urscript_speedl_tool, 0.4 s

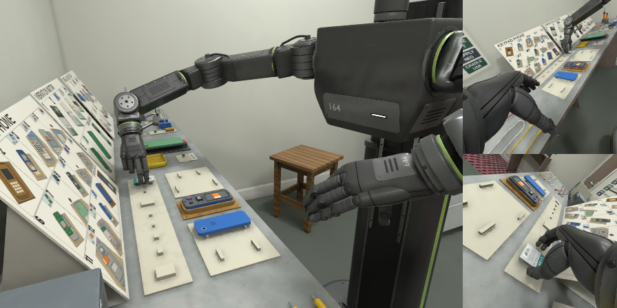R -253 331 764, 2 100 -2, 35 -2 -94, 43, tips 13 12 104, 20 67 106, 5 67 105, -8 34 56, -17 33 50. L 151 217 363, -13 91 40, 97 21 -14, 81, tips 13 10 103, 18 -89 104, 3 -90 105, -11 -90 102, -24 -88 86. Base. Camera 353, -1 34 94, 100 3 0

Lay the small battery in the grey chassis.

speedl(in_tool([0.000, 0.001, 0.009, 0.00, 0.00, 0.00]), a=5) # right
rq_move(120) # right
set_thumb([0.000, 0.000, 0.000]) # right
set_index([0.000, 0.000, 0.000]) # right
set_middle([0.000, 0.000, 0.000]) # right
set_ring([0.000, 0.000, 0.000]) # right
set_little([0.000, 0.000, 0.000]) # right
speedl(in_tool([0.000, 0.000, 0.000, 0.00, 0.00, 0.00]), a=5) # left
rq_move(0) # left
set_thumb([0.000, 0.000, 0.000]) # left
set_index([0.000, 0.000, 0.000]) # left
set_middle([0.000, 0.000, 0.000]) # left
set_ring([0.000, 0.000, 0.000]) # left
set_little([0.000, 0.000, 0.000]) # left
set_base([0.000, 0.000, 0.000])
